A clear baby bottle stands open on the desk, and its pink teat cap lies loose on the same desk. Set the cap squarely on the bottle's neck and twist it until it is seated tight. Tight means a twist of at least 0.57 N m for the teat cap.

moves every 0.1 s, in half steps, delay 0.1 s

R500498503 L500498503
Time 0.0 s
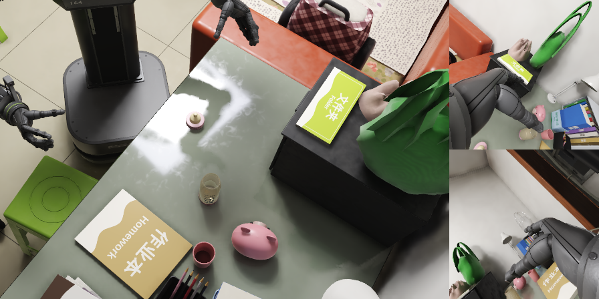C564 R424779393599486495490464407081t513490603i518589604m503590605r489590602l476588586e328800466 L531738436502534406404473489080t513510603i518411604m503410605r489410602l476412586e541710540

L500500503
L499508504502500507500
L499520507504502517500e505506507
L495534512507502531500e508512512
L491548516510504546500e511518521
L481560521509506562500e513526525
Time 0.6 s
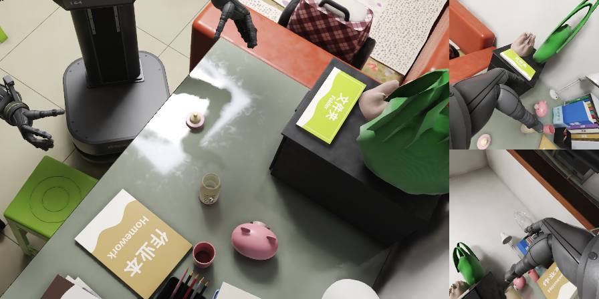C564 R424779393599486495490464407081t513490603i518589604m503590605r489590602l476588586e328800466 L531742437497537407407464488080t513510603i518411604m503410605r489410602l476412586e542711540

L469566523509508577500e519534530
L452566524508508593500e522540533
L437556522505508609500e526550534
L425536518497506623500e529558534
L417510512491504636500e531566531
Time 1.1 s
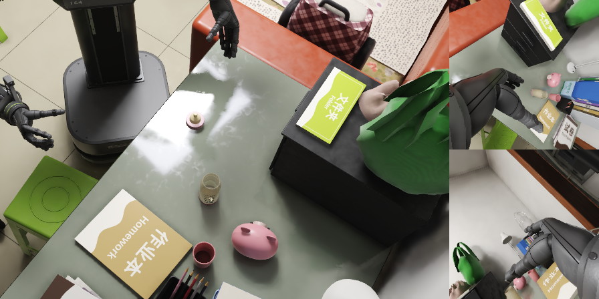C564 R424779393599486495490464407081t513490603i518589604m503590605r489590602l476588586e328801466 L522754441472532410442420489080t513510603i518411604m503410605r489410602l476412586e546718546

L418480505484498647500e534574528
R499500501 L432452495480492657500e534578522
L457428485478482663500e535584515
L490416475481472665500e536588505
L528422466488462666500e535590497
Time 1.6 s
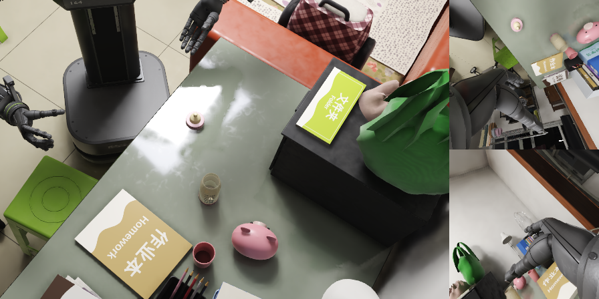C564 R424779393599486495490464407081t513490603i518589604m503590605r489590602l476588586e328800466 L508747440466486407538408501080t513510603i518411604m503410605r489410602l476412586e552731552

L559444459498452664500e533588487
L582478453513446659500
L591522450528444651500e528578469
L582566450546446641500e526572462
L563608457561450627500e523566453
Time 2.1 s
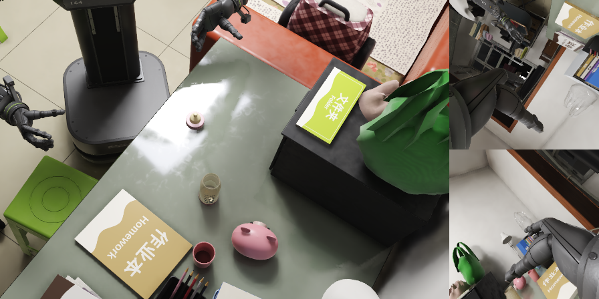C564 R424779393599486495490464407081t513490603i518589604m503590605r489590602l476588586e328800466 L523740431523483404596489525080t513510603i518411604m503410605r489410602l476412586e558747550

L534640468576458613500e520556451
L502658486585466600500e517546451
L473662503590476586500e514536448
L450656520590486570500e511530448
L434640535588494557500
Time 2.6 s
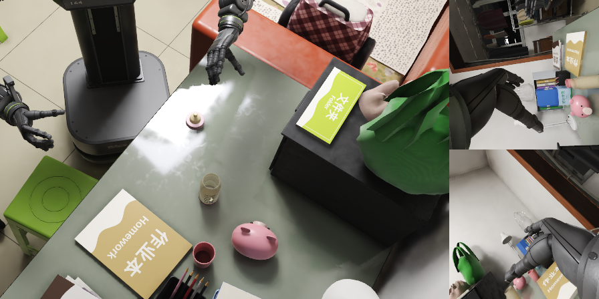C564 R424779393599486494490464407081t513490603i518589604m503590605r489590602l476588586e328800466 L528769427535553423576532557080t513510603i518411604m503410605r489410602l476412586e561758542

L429620546583500548500
L429596552573504538500
L438574552564508530500
L447554547549508523500e503506473
Re499492499 L461536538536506516500e502500480
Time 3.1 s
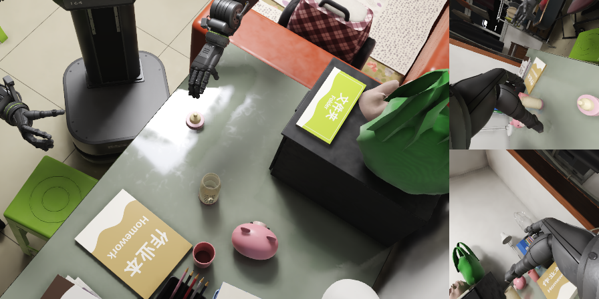C564 R424779393599486494490464407081t513490603i518589604m503590605r489590602l476588586e328801466 L514792436514591461568520570080t513510603i518411604m503410605r489410602l476412586e563762533

L474522525523504510500
hold
hold
hold
hold
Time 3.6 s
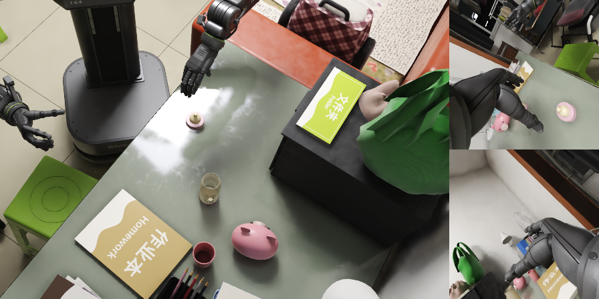C564 R424779393599486495490464407081t513490603i518589604m503590605r489590602l476588586e328800466 L510796441507596473569514571080t513510603i518411604m503410605r489410602l476412586e563762531

hold
hold
hold
L499496504
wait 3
L499500501
R499504501 L499506501
R499516501e501518499 L499518501e500518497
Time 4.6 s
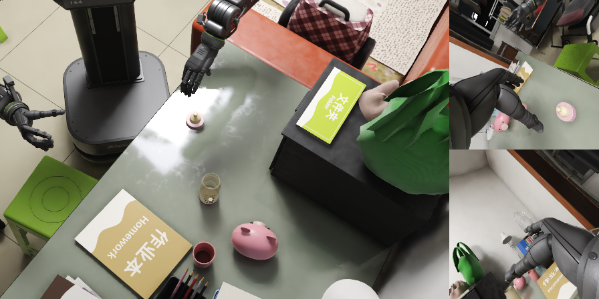C564 R424779393599486495490464407081t513490603i518589604m503590605r489590602l476588586e328800466 L510796441507596473569514571080t513510603i518411604m503410605r489410602l476412586e563762531

R499534501e501536499 L499534501e500536497
R500554503e501552499 L499552501e500552497
R500564503e501558499 L499564501e500560497
R500566503e501558499 L499566501e501562499
R499560501e501558499 L500562503e501560499
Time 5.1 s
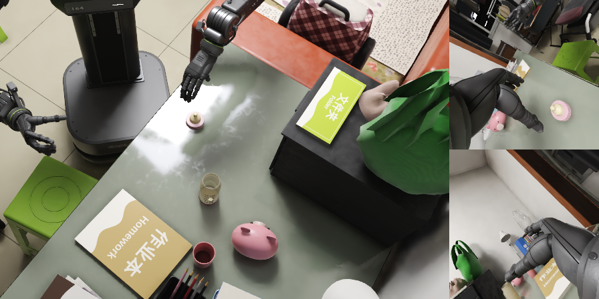C564 R424787393599486494490464407081t513490603i518589604m503590605r489590602l476588586e328806466 L510804441507596473569514571080t513510603i518411604m503410605r489410602l476412586e563768531

R499558501e501558499 L500558503e501558499
R499556501e501558499 L500556503e500558497
R500558503e501558499 L499556501e500558497
R500554503e501558499 L499554501e500558497
R500542503e501558499 L499542501e501556496
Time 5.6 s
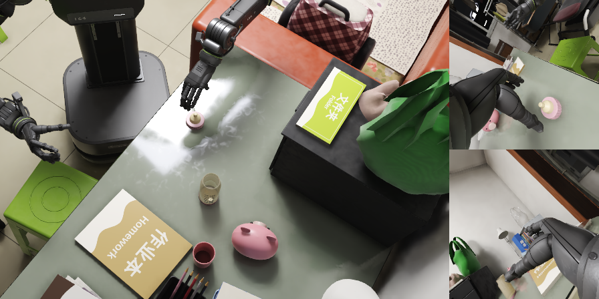C564 R424799393599486494490464407081t513490603i518589604m503590605r489590602l476588586e328817466 L510816441507596473569514571080t513510603i518411604m503410605r489410602l476412586e563780531

R499524501e501540499 L499526501
hold
hold
hold
hold
R511498499501500501500t500505501i500495501m500495500r500495500l500497502 Lt500496501i500505501m500505500r500505500l500503502
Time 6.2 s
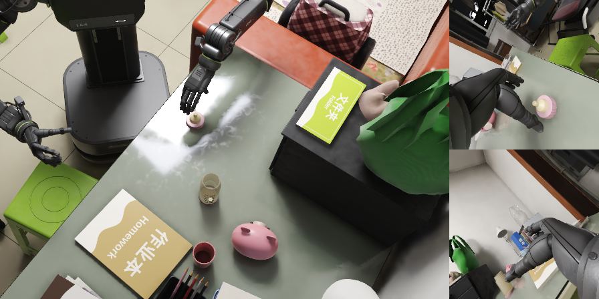C564 R424803393599486495490464407081t513490603i518589604m503590605r489590602l476588586e328825466 L510821441507596473569514571080t513510603i518411604m503410605r489410602l476412586e563787531

R527496494502500504500
R558488490503500508500i500495501m500495500r500495500l500497502 Li500505501m500505500r500505500l500503502
R580486483505500512500t500505501m500499500l500498501e653642503 Lt500495501m500501500l500502501
R604482477508502518500t500501500i500499500m500498500e698642495 Lt500498500i500501500m500501500
R620482468511504523500m500499500e707598473 Lt500496501i500501500m500501500
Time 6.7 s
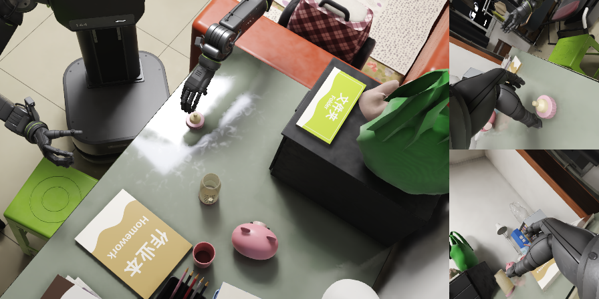C564 R433802391599491495492465406075t513496605i518583606m503584605r490584602l476584588e339836465 L510821441508596473569514571076t513505605i518417606m503416605r490416602l476416588e563787531

R637480461514506526500e700548454 Lt500501500i500499500
R646478459517504529500e676506438 Lt500501500i500499500
R655478462517504532500e646468424
R658478464517504534500e610434410
R658482464518504537500e582402399
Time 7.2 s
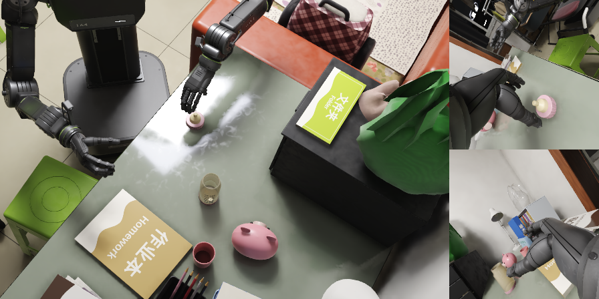C564 R461799384599509494496474404075t513496604i518583605m503583605r490584602l476584588e375847457 L510821441507596473569514571075t513505605i518417606m503417605r490416602l476416588e563787531

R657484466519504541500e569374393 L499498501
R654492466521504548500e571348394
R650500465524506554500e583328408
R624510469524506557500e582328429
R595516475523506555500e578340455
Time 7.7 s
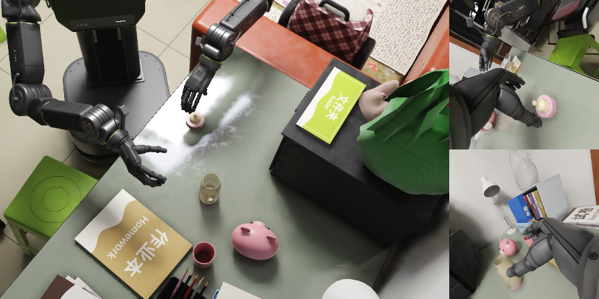C564 R493799377592539497501489401075t513496604i518583605m503583605r490584602l476584588e391823437 L510821441507596473569514571075t513505605i518417606m503417605r490416602l476416588e563787531

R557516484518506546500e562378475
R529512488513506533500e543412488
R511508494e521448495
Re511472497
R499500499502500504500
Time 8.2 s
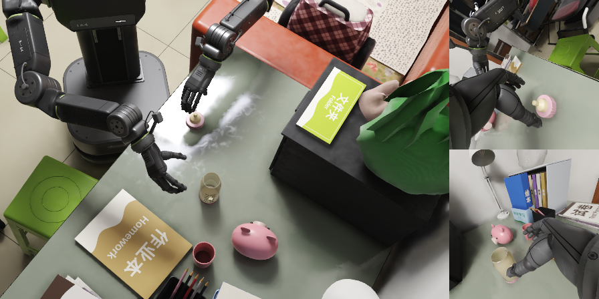C564 R503803375580561500500500400075t513496604i518583605m503583605r490584602l476584588e403801431 L510821441507596473569514571075t513505605i518417606m503417605r490416602l476416588e563787531

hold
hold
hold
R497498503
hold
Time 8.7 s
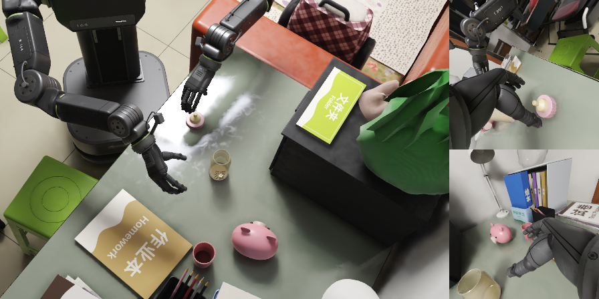C564 R503803374579562500500500400075t513496604i518583605m503583605r490584602l476584588e403799431 L510821441507596473569514571075t513505605i518417606m503417605r490416602l476416588e563787531

hold
R503504508500500497500 L500502497503500500500
R511512515 L501504493504500501500
R527524530501496493500e507510504 L502512486510500504500
R541536542501494490500e510516507 L502518480514500505500
R549546550502492486500 L503524476517500505500
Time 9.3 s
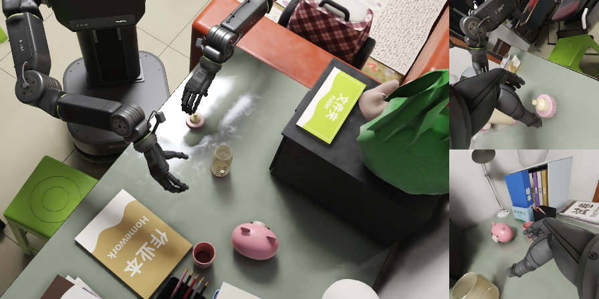C564 R504804376580560500500500400075t513496604i518583605m503583605r490584602l476584588e404800431 L510822440507597476569513572075t513505605i518417606m503417605r490416602l476416588e563787529

R554552557502490483500 L502528477520500505500
R557554556502490480500 L500530482520500505500
R558556558503488476500e522538517 L501534484520500505500
R560560553503486473500e522530517 L499538489522500506500
R558562549504484469500e524524516 L501542493522500506500
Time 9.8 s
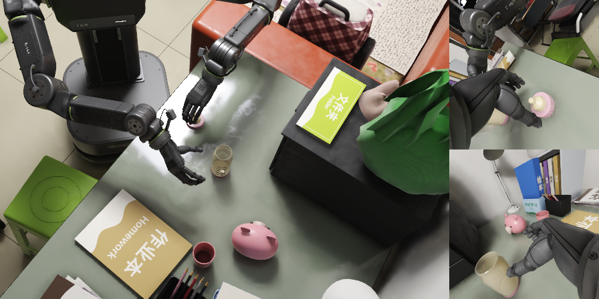C564 R516814386586551506506501400075t513496604i518583605m503583605r490584602l476584588e407807434 L511827436503599488568506573075t513505605i518417606m503417605r490416602l476416588e563790521

R556560542504482466500e528526520 L500544494517500505500
R549554533505480464500e535536526 L500546497511500502500
R540544525504482469500e534532528 L499540499507500501500
R529532515504486471500t500503500i500498500m500497500r500498500 L499534501t500498500i500502500m500503500r500503500
R520522510503490479500t500506500i500495500m500495500r500495500l500498501 L499526501t500496500i500504500m500505500r500505500l500501501
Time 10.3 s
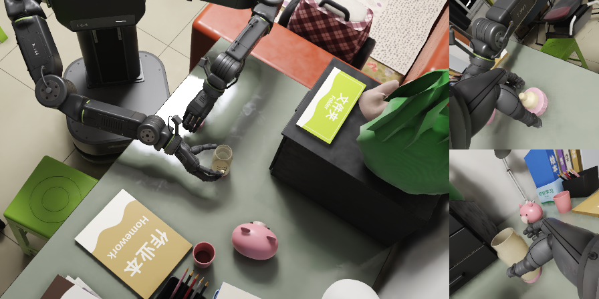C564 R527825394593531518519501402075t513496604i518583605m503583605r490584602l476584588e412813438 L511836435500600500568500573075t513505605i518417606m503417605r490416602l476416588e562793517

R512512505501494484500m500495500 L499518501i500504500m500505500r500505500
R506506503500496492500t500505500i500496500m500495500r500495500 Lt500497500i500504500m500505500r500505500l500502501
Rt500505500i500496500m500495500r500495500l500498501 Lt500497500i500504500m500505500r500505500l500504502
Rt500505500i500496500m500495500r500495500 Lt500497500i500504500m500505500r500505500l500505502
R497498503t500505500i500496500m500495500r500495500l500497501 Lt500497500i500504500m500505500r500505500
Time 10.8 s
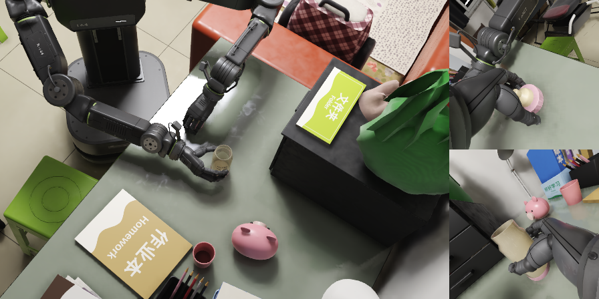C564 R530828395595521523523500403061t513503604i518576605m503576605r490577602l476582589e416815440 L512840435500600500568500573064t513500605i518423606m503424605r490423602l477419589e562794517

Rt500505500i500496500m500495500r500495500l500496502 Lt500497500i500504500m500505500r500505500l500504501
Rt500505500i500496500m500495500r500495500 Lt500497500i500504500m500505500r500505500l500506501
Rt500499500i500495500m500501500r500495500l500494501 Lt500497500i500504500m500505500r500505500l500507501
Rt500503500i500499500m500499500r500499500l500491501 Lt500497500i500504500m500505500r500505500l500506500
Rt500509500i500498500 Lt500502500i500504500m500499500r500505500l500505500
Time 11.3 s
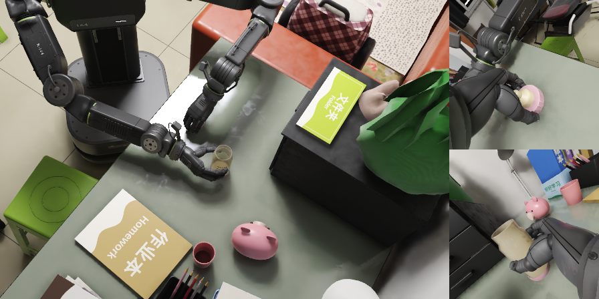C564 R530828395595521523524499403053t513506604i518571605m503571605r490570602l477576591e416815440 L512840435500600500568500573054t513496605i517429606m504431605r490431602l477428592e562794517

Rt500516499i500497500m500497499 Lt500498500i500500499m500501500r500502500
Rt500514499i500495500r500499500 Lt500492500i500501500r500501500
Ri500494500m500495500l500499500 Lt500486500i500503500m500503500
Ri500493500m500495500 Li500505500m500504499
Li500507500m500506499r500501500l500501500
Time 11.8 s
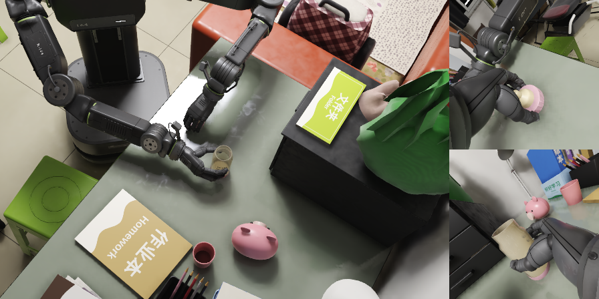C564 R530828395595521523524499403051t513508604i518572605m503572605r489572602l477568592e416815440 L512840435500600500568500573052t513495605i518429605m503431606r490435602l477433592e562794517

R497498503 L496498502i500508500
R496496504 Ll500501500
Lt500489499
hold
hold
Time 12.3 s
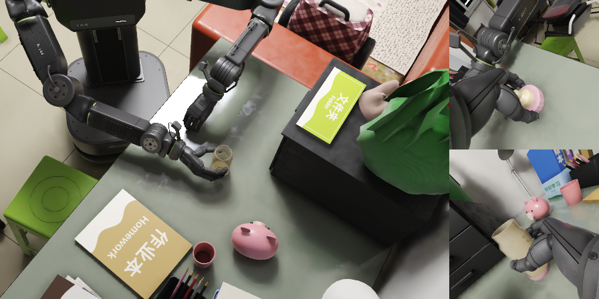C564 R530828395595521523524499403051t513508604i518572606m503572605r489572602l477568592e416815440 L511840435500600500568500573051t513495605i518430606m503431606r490436602l477434592e562794517

hold
Rt500516498i500492499m500494499 L497486500t501485499i499508499m500506499
R497498503t501527495i500486498m500491498r500496500 L497472500500498500500t502473496i499514498m500509498
Rt502535492i499481498m500489498r500495500 L497448500500488500500t502465493i499518497m500511497
R497500503t502535491 L499428499500472500500
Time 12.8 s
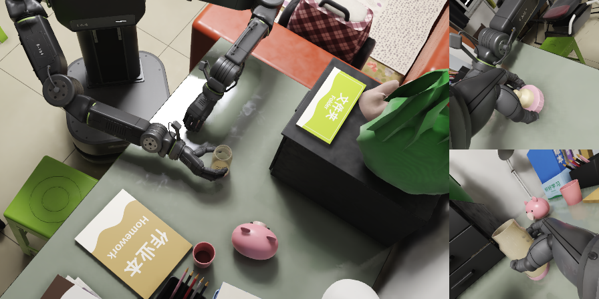C564 R530828395595521523524499403050t513508604i518571605m503571605r489571602l477568592e415815440 L511839435500600500568500573050t513494605i517430605m503432605r490436602l477434592e562793516

Rt502536490i500480497m501488498r501495499l500498500 L500412497500452500500t502465492i500521496m501514497r500503500l500503500
Ri500480497 L504404493499434499500
L506400487499422499500
L509402481499418499500
Re503498500 L511406472499416501500e492470452
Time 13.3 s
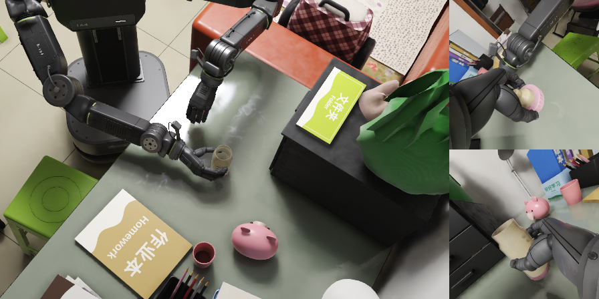C564 R530828396595521523524499403049t513509605i518571605m504571605r490571602l477566592e416815440 L512823434500600501542499591049t513493605i518430605m503432605r490439602l477437592e563790516

L514412467499416501500e487454443
L518420459499416501500e484426443
L520428454500418500500e477392447
L525438445499418499500e466370451
L531446439500416497500e453358450
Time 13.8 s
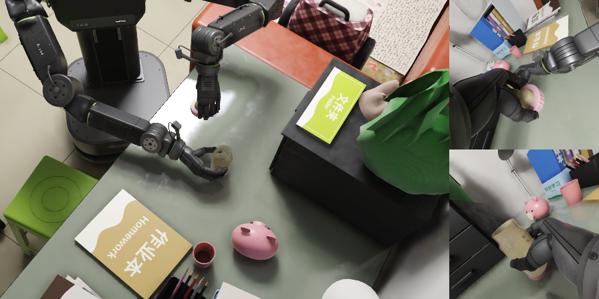C564 R530828396595521523524499403049t513509605i518571605m504571605r490571602l477566592e416815440 L515807427499600501487499599049t513493605i518430605m503432605r490439602l477437592e560779506

L537456431500414497500e440364447
L541466427497414497500e427374440
L542478423497414497500e416390432
L544488421497416497500e408408423
L541500421497416497500e400428413
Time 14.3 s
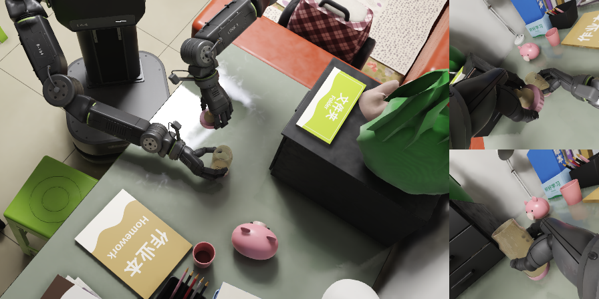C564 R530828396595521523524499403049t513509605i518571605m504571605r490571602l477566592e416815440 L522799414499600501436498577049t513493605i518430605m503432605r490439602l477437592e549754495

L537510423497420497500e394448408
L530518433499428499500e400470411
L524520443499438499500e411488420
L515518460499454499500e430498437
L508512473499468499500e449502455
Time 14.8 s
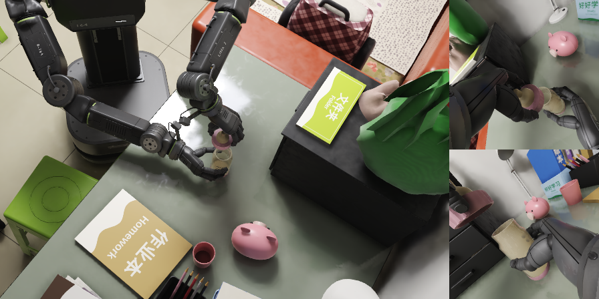C564 R530828395595521523524499403049t513509605i518571605m504571605r490571602l477566592e416815440 L530801399499600501406499534049t513493605i518430605m503432605r490439602l477437592e531744480

L502508486499482499500e469504472
hold
hold
hold
hold
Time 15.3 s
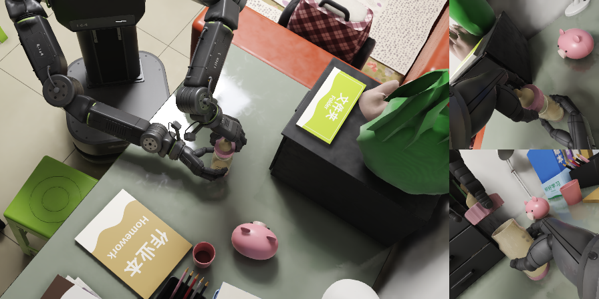C564 R530828395595521523524499403049t514509605i518571605m504571605r490571602l477566592e416815440 L531803396500600500402500520049t513493605i518430605m503432605r490439602l477437592e524743474

hold
Rt500535490m500488498r500495500
L499502501
L499506501
L497510503
L497512503
L497512503
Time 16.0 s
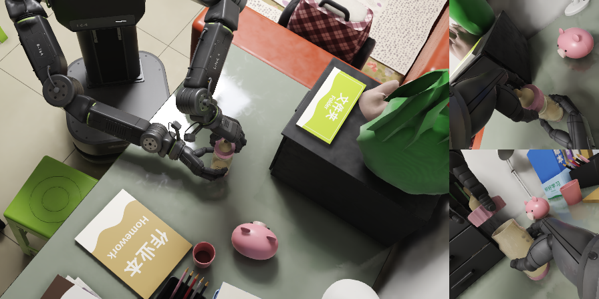C564 R530828395595521523524499403049t513509605i518571605m504571605r490571602l477566592e416815440 L531804396500600500402500520049t513493605i518430605m503432605r490439602l477437592e524744474

L497514503
L497514503
L497514503
L497512503
L499512501
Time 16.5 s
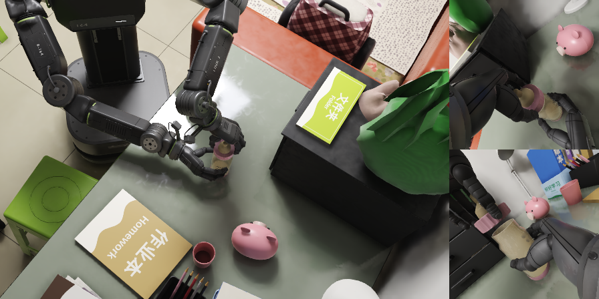C564 R530828395595521523524499403049t513509605i518571605m504571605r490571602l477566592e416815440 L531807396500600500402500520049t513493605i518430605m503432605r490439602l477437592e525745474

L499512501
L499512501
L499512501
L499512501
L497512503
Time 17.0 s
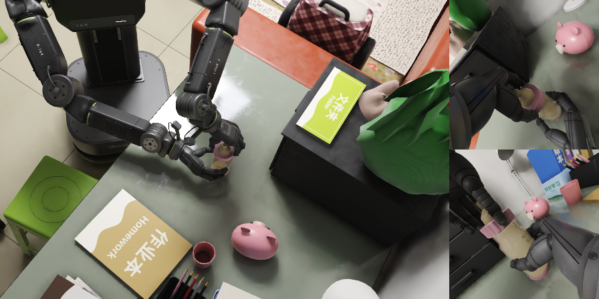C564 R530828395595521523524499403049t513509605i518571605m504571605r490571602l477566592e416815440 L531810396500600500402500520049t513493605i518430605m503432605r490439602l477437592e525746473

L497512503
L496512502
L497512500
L497512500
L499512501
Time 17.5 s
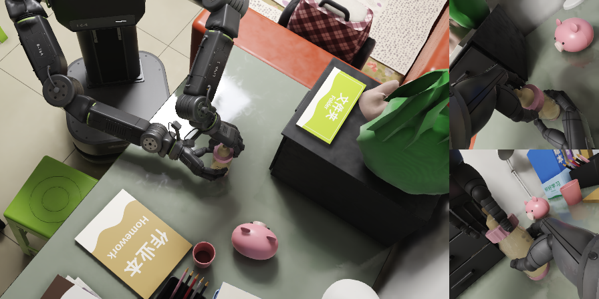C564 R530828395595521523524499403049t513509605i518571605m504571605r490571602l477566592e416815440 L531812396500600500402500520049t513493605i518430605m503432605r490439602l477437592e525747473

hold
hold
Rl501498500 L499498501
hold
hold
L497498500
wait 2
L499500501500516500500
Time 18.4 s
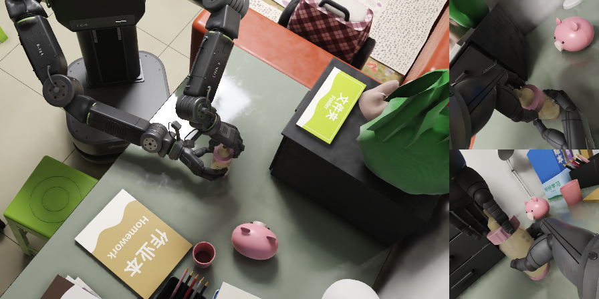C564 R530828395595521523523499403049t513509605i517571605m504571605r490571602l477566592e416815440 L531813396500600500402500520049t513493605i518430605m503432605r490439602l477437592e526747472

L499500501500538500500
L499500501500572500500
L496502502500600500500e592538559
L494502500500620500500e617576570
L497500500499630501500
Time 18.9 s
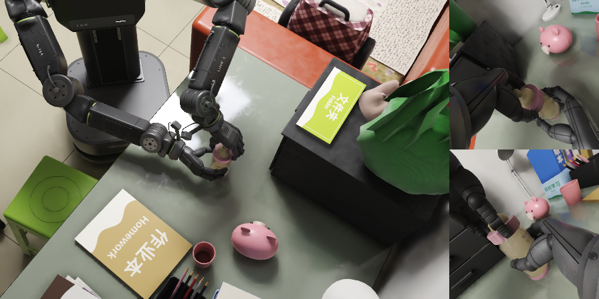C564 R530828395595521523523499403049t513509605i517571605m504571605r490571602l477566592e416815440 L531813396500600500412500548049t513493605i518430605m503432605r490439602l477437592e532748478

L499500501499634501500
L499500501499634501500
Rl499499500 L497500503497636500500
L499500501497636500500
L499500501499634501500
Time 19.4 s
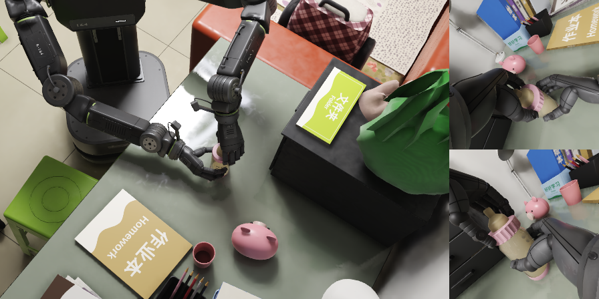C564 R530828395595521523523499403049t512508604i518570605m504571605r490571602l477566592e415815440 L530813396500600502482499598049t513492605i518430605m503432605r490439602l477437592e550762490

L499500501497630503500t501474495i499517498m501511498
L497498500497612503500t500491500i499506500m501504500
L496498502497588503500t500501500i500499500m500499500r500499500l500499500
L496498502497556503500t500501500i501499500m500499500r500498500l500498500
Lt500501500i501498500m500498500r500497500l500497500
